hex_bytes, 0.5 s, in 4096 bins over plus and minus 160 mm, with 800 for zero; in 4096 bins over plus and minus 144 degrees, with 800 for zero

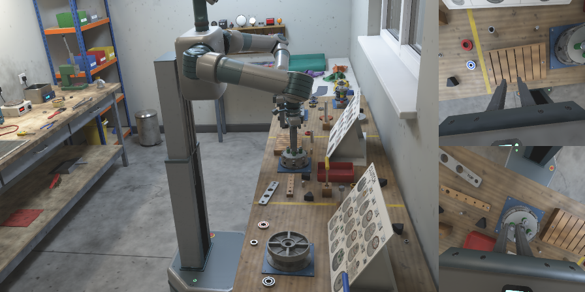R 275 842 1841, 0 100 0, -5 0 100, 19. L 261 825 2123, 0 100 0, -19 0 -98, 29. Base. Camera 953, -4 40 92, 100 10 0

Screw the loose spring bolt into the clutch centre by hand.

80280D7FA800801800FFF800800800800800800C50800800800
